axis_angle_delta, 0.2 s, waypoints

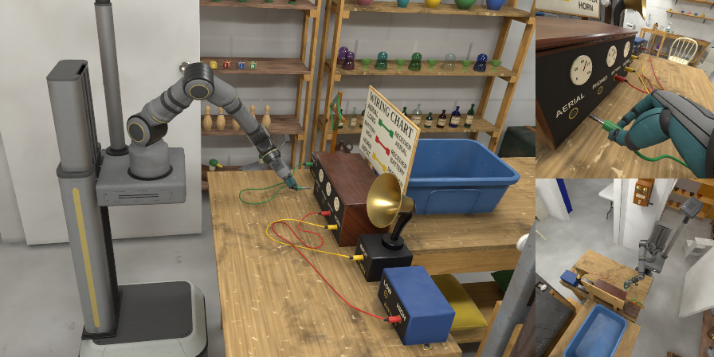R 544 -103 58, 56 1 -83, 1 -100 0, 1, tips 17 29 105, 13 49 106, 6 38 53. Base. Camera 171 -1448 847, 18 86 -48, 98 -17 6

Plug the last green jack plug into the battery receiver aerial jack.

position: 1.7 0.1 -0.6; rotation: -0.29 0.14 -0.95 1.3; gripper: 0.0; thumb: -0.2 1.1 -0.4; index: 0.2 -1.1 -0.4; middle: 0.0 0.0 0.0
base: 0.0 0.0 0.0
